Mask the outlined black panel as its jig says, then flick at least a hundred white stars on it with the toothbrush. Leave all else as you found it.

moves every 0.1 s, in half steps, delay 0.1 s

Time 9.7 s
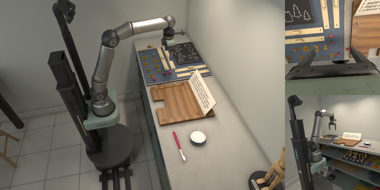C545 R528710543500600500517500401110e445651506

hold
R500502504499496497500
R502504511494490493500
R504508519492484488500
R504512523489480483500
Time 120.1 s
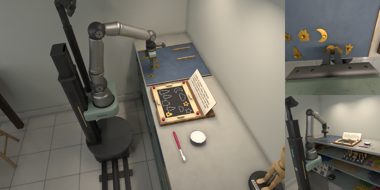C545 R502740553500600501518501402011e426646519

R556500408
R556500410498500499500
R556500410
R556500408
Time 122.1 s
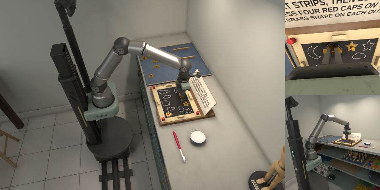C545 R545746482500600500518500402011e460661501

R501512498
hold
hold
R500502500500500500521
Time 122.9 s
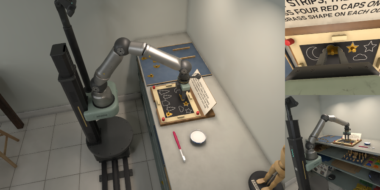C545 R545748482500600500518500402032e461662501

R494470517
R484462541
R474470569
R466482590
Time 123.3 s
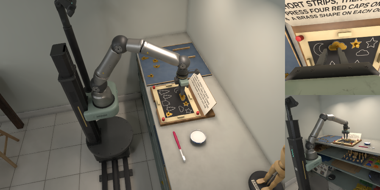C545 R542741491500600500518500402032e456658505

R463492597
R462498599
R462500599
R462498599
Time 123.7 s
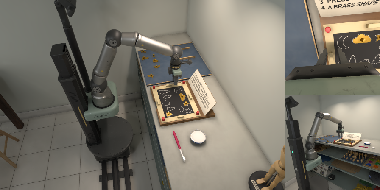C545 R533740513500600500517500402032e447653512

R463498597
R463500597
R462500599
R462500599
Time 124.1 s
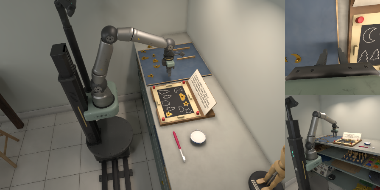C545 R525740535500600500518500402032e441651518

R463500597
R463500597
R462500599
R462500599
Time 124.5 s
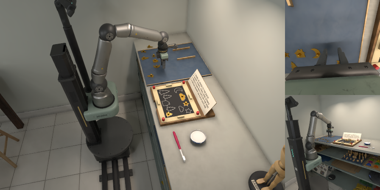C545 R516740557500600500517500402032e439650523

R463500597
R463502597
R464508595
R469516580
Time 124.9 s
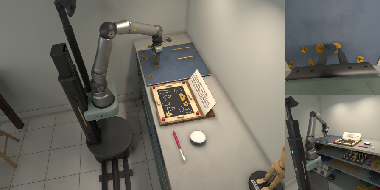C545 R508741579500600500517500402032e439651529

R480524552
R489524528
R496512511
hold
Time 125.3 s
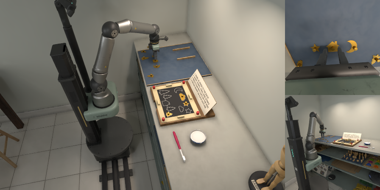C545 R505745587500600500517500402032e441652533

hold
R501512496
R501524496
R503528499
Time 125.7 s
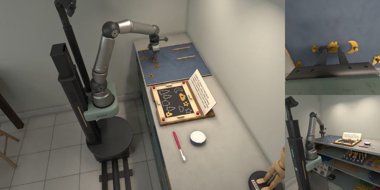C545 R505747587500600500518500402032e441653533

R501524498
R501514498
R500504500
hold
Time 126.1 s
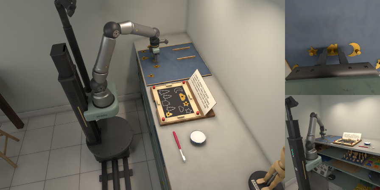C545 R505751586500600500518500402032e443654533

hold
R500500500500500500468
hold
hold
hold
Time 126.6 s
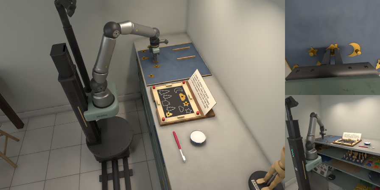C545 R505751586500600500518500402011e443654533

R500496500
R500478494
R502458484
R504450456
R508456428
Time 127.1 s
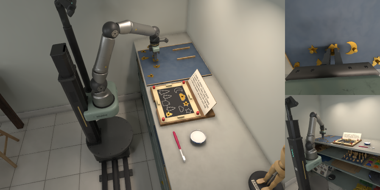C545 R506745584500600500518500402011e439651530

R511470410
R512488402
R511498399
R511500399
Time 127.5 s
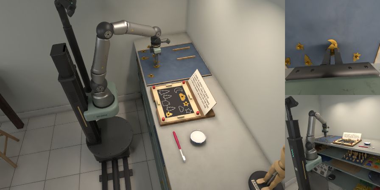C545 R508739563500600501518501402011e433648522

R511500399
R511500397
R511500399
R511498399
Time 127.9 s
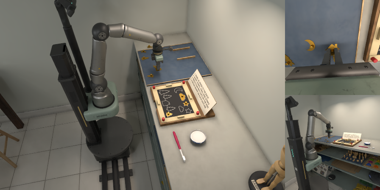C545 R510740543500600501518501402011e430647519

R511500399
R511500397
R511500397
R511500399
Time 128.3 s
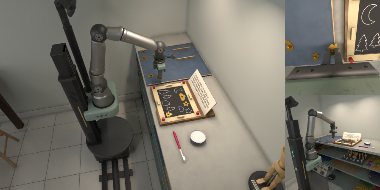C545 R512739520500600501518501402011e429647514

R512500400
R511500399
R511500399
R511502399
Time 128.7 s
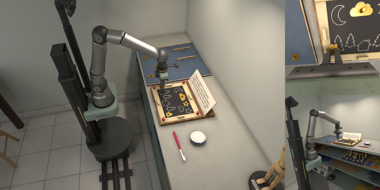C545 R515740498500600501518501402011e432647511

R512508402
R509514409
R507524436
R503530463
